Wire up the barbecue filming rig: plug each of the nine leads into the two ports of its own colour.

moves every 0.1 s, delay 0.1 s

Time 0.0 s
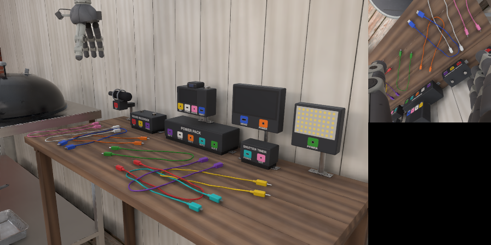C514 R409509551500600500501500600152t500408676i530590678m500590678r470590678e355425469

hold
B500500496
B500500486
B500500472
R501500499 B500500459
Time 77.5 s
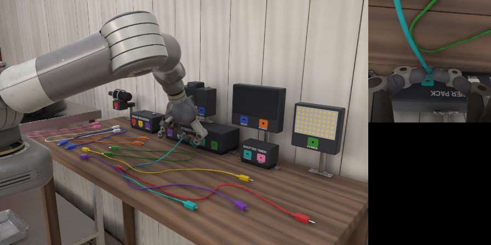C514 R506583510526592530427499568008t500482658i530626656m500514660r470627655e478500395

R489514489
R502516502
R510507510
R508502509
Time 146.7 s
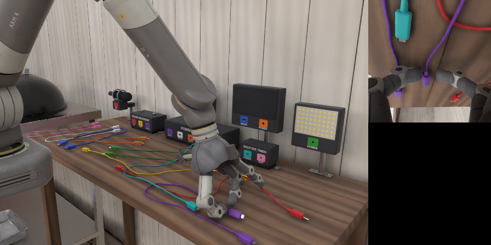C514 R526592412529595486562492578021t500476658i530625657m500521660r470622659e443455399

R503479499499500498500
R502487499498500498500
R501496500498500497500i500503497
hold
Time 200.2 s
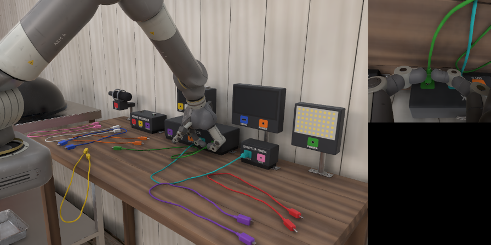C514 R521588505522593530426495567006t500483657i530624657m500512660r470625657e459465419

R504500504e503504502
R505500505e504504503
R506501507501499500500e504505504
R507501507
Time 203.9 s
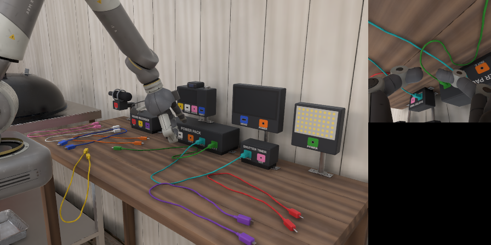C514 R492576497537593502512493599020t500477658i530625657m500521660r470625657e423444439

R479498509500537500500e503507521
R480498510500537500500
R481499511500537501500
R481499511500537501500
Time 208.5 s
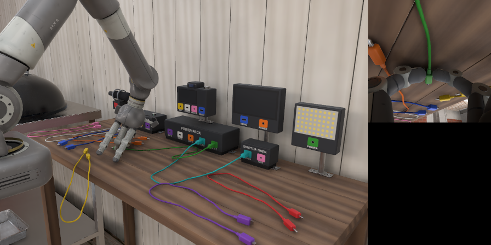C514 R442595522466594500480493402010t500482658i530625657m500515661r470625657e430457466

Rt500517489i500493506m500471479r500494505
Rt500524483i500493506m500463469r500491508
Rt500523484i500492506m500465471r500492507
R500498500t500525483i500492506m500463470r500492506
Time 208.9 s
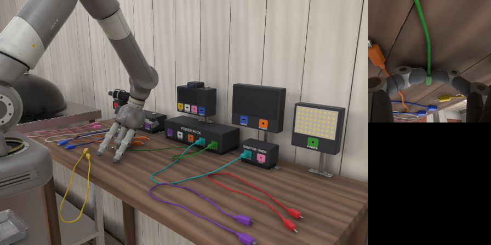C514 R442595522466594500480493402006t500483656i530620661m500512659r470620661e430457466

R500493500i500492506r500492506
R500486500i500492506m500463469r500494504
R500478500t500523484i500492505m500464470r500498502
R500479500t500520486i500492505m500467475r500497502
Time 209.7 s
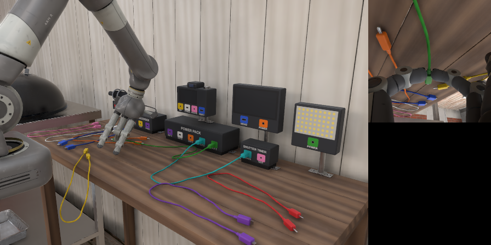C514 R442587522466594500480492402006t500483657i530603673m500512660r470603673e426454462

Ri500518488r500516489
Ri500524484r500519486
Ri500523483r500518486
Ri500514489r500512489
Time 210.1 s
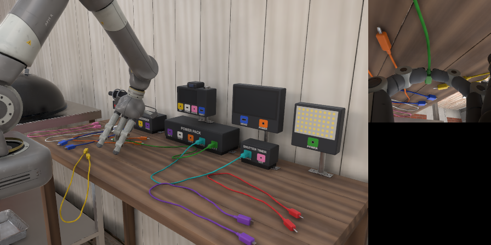C514 R442587522466594500480492402006t500483657i530613667m500512660r470614666e426454462

Rt500512493
hold
Rr500502499
hold
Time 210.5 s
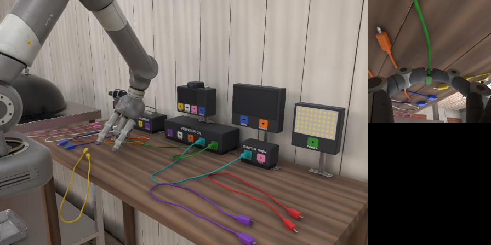C514 R442587522466594500480492402006t500483657i530626655m500512660r470625656e426454462

hold
hold
R501488495500496500500
R503475489500490500500
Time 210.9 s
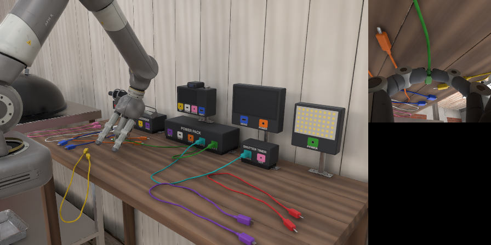C514 R442587522466594500480492402006t500483657i530626655m500512660r470627655e426454462

R507469477500480500500
R512470466500470501500
R514471462500465501500
R514472462500464500500
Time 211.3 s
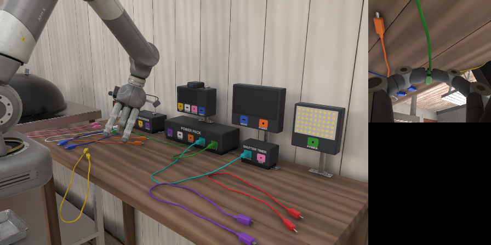C514 R445575512468594490510493401006t500483657i530626655m500512660r470626655e423449455

R513472462499464500500
R514472462499464501500
R516474463499464501500
R518477464499464501500
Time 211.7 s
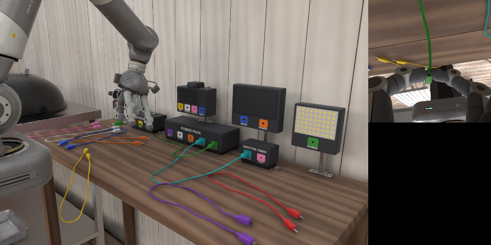C514 R451562495477594476560494421006t500483657i530626655m500512660r470626655e417443446

R527484468499464500500
R536493472498464500500
R543499476498464500500
R547502478499464500500
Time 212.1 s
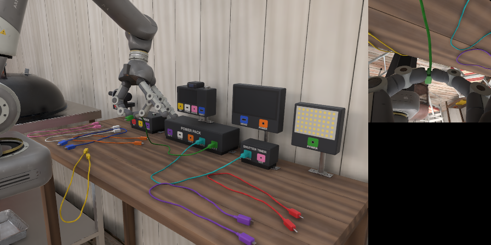C514 R463555480493594467593494464006t500483657i530626655m500512660r470626655e412440439

R547503478499465500500
R548504477499465500500
R549504478500464500500
R548504478500464500500
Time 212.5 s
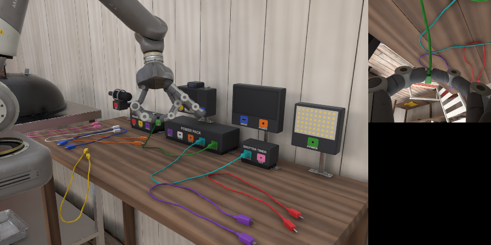C514 R485556470511594467598495518006t500483657i530626655m500512660r470626655e414440437

R548504477500465499500
R548504478500465499500
R548503478500464499500
R547503478500465499500e514502485
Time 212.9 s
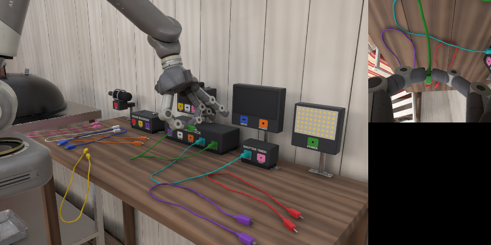C514 R506558460526594477574496567006t500483657i530626655m500512660r470626655e417440433

R545503479500467499500
R543503479501469499500
R540503482501471499500
R538502482501472499500
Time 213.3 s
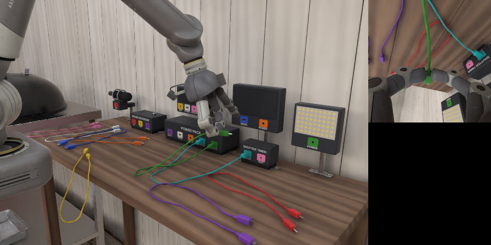C514 R526559451534594492531497595006t500483657i530626655m500512660r470626655e424442426

R537503482500473499500
R538503482500473499500
R539503482501472499500
R540503481501471499500
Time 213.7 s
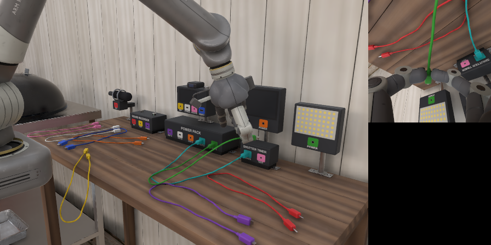C514 R540560444534594505494497600006t500483657i530626655m500512660r470626655e436447417

R541503482500470499500
R542504484500470499500
R544508490500472499500
R544510495500476499500
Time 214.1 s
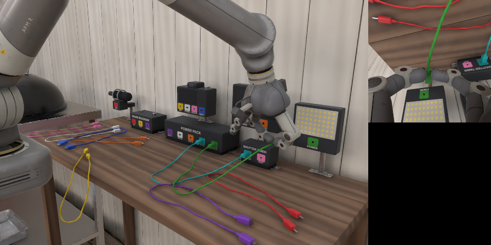C514 R560562436528594521446497584006t500483657i530626655m500512660r470626655e452460402

R535509505500484499500
R523506513
R511502512
hold
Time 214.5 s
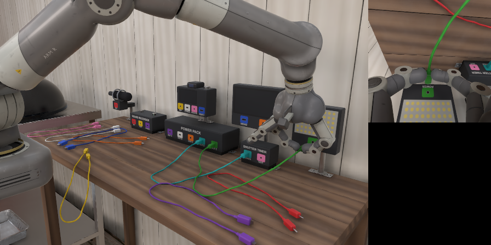C514 R576566437522594528427497568006t500483657i530626655m500512660r470626655e467477400

R501499500500500499500
R500499500
hold
R502500503
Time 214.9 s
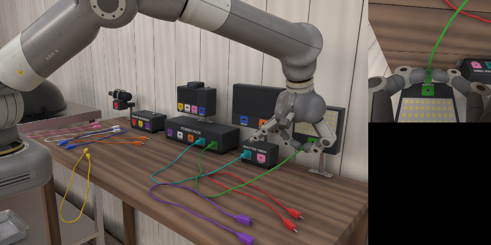C514 R577566438522593528427497568006t500483657i530626655m500512660r470626655e467477401

R508499510501500500500
R511500514502500501500
R510501511
R507500507
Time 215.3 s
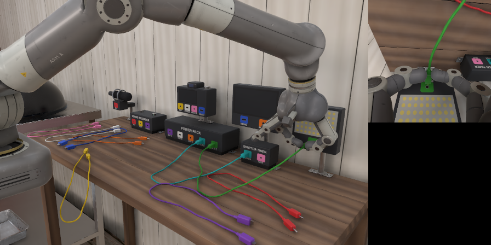C514 R580566442522593529427496568006t500483657i530626655m500512660r470626655e470480403

R505499505
R504500505
R504500505
R504500505
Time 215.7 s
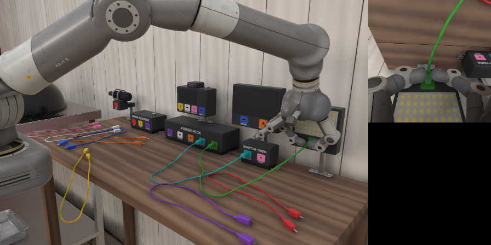C514 R582566444522593529427495568006t500483657i530626655m500512660r470626655e472483405

R505501506
R506501507500499499500
R507501508
R506501508
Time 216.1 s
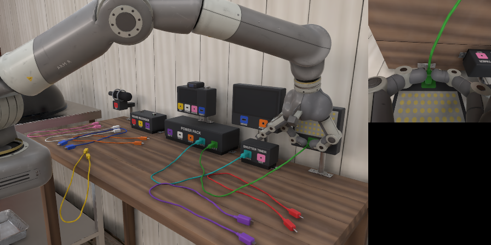C514 R584566445522593529427496568006t500483657i530626655m500513660r470626655e473485406

hold
Rr500501499
R501500503r500503497
R500500502
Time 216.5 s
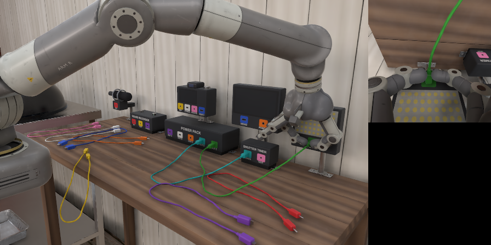C514 R584566446522593530427496568006t500483657i530626655m500513660r470627655e474486407

R500500502
Rr500500499
Rr500498502
hold
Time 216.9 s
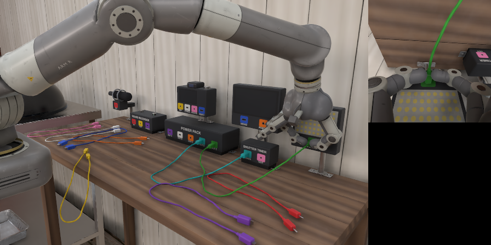C514 R584566446522593529427496568006t500483657i530626655m500513660r470629653e473485407

R500500502t500507496m500489494
Rt500501500m500498500r500500499
R498499499t500499500m500501500r500501499
R494497495t500497500m500502500
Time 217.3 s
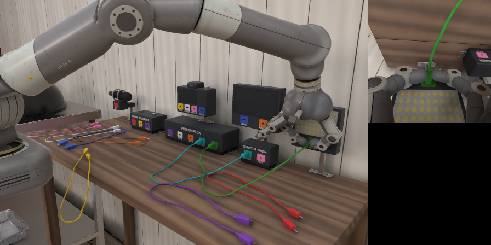C514 R584566446522593529427496568007t500483657i530626655m500513660r470627654e473485406

R485492492t500496499m500503499
R473484491t500495500m500506500r500499501
R463484500t500497500i500499501r500497503
R459495517t500499501r500497503
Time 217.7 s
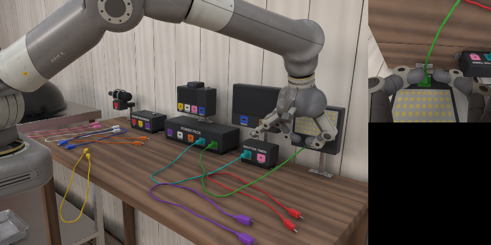C514 R577562443522593529427496568014t500479657i530626655m500516660r470629653e467477403

R459506532499501501500
R460511536t500500501i500499501r500498502
R460511536
R461511535
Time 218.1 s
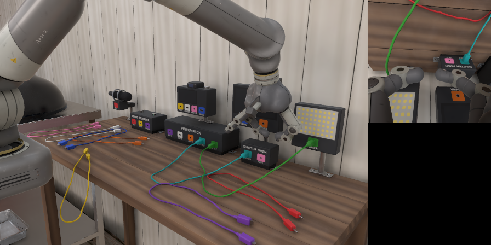C514 R559563455523593528427497569018t500478658i530626656m500520660r470626656e456463405

R462511536500500500500
R461511537
R461511536500500500500
R461511536
